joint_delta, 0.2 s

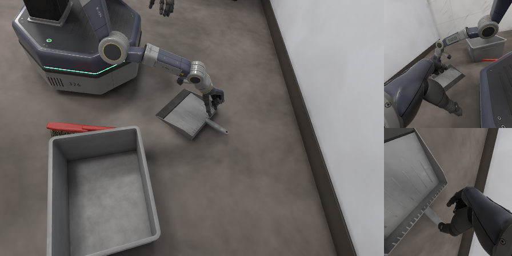R joints 32 34 -39 48 29 -40 -79, 622 -325 113, 33 -51 -79, 56 78 -27, 29, tips 15 16 125, 15 77 125, 6 44 74, -10 40 66, -22 39 60. L joints -11 -2 20 113 63 -99 -43, 321 52 319, -21 -47 -86, -50 80 -32, 96, tips 15 12 123, 21 -106 124, 4 -106 125, -13 -107 122, -28 -104 102. Torso joints 7. Camera 363 -951 921, 16 53 -83, 98 0 19

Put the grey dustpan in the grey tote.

R495504501479510514490499t500499500i500500500m500500500r500500501l500500500
